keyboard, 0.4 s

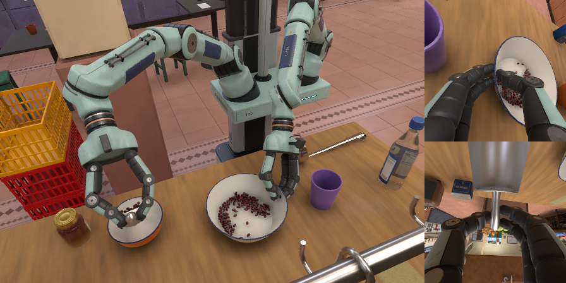R -197 435 323, 32 62 -72, 90 3 43, 14, tips 0 -19 176, 15 17 178, -15 19 178. L 132 627 509, -16 70 -69, -81 -50 -32, 0, tips 0 11 176, 15 -8 177, -15 -9 177. Camera 683, -5 64 77, 100 9 0

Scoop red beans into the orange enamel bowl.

R> a14 f1 w7 k3 e1 l6 x14
